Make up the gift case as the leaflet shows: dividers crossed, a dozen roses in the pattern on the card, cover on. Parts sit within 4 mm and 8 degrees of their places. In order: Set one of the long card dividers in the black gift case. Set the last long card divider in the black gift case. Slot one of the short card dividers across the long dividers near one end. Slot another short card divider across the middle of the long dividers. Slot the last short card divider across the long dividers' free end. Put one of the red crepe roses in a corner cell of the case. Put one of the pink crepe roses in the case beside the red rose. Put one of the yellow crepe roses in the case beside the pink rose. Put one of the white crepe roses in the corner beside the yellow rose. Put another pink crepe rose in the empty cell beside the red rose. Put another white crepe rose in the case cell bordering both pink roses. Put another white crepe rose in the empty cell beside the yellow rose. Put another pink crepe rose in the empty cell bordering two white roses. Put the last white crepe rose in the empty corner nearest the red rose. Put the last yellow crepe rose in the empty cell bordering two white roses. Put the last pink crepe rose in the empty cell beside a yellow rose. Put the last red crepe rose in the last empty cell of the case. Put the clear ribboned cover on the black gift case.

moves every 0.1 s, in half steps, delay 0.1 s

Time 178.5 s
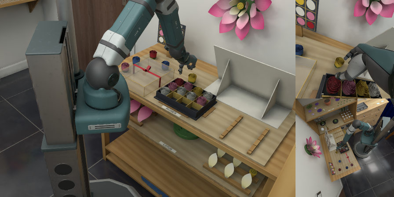C537 R559690570494594533587489548036t515512624i515582625m506544574e507570498

R543510530518528520500
R540514526518526517500
R537518524517524515500
R525522517512516512500
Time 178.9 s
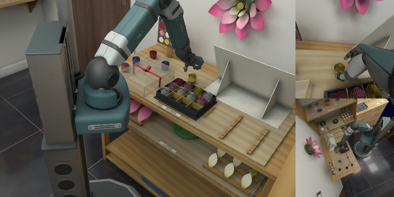C537 R567692576489589545595496531036t515512624i515582625m506544574e512577501

R512524507506508506500
R504516500
hold
hold
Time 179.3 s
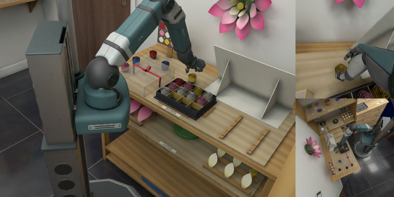C537 R570696578488585551597500524036t515512624i515582625m506544574e515582504

R501500498
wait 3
R502514501
R503530502
R503538502
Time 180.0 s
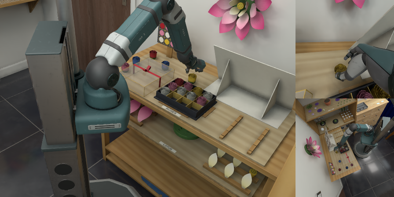C537 R570697578488585551597499524036t515512624i515582625m506544574e515582504

R500536500
R498522499
hold
hold
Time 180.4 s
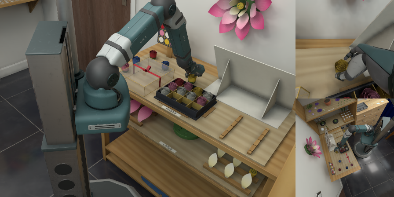C537 R570704579488586550597499524036t515512624i515582625m506544574e517587506

hold
Rt500506500i500495500
hold
Ri500495500
Rt500504500i500495500
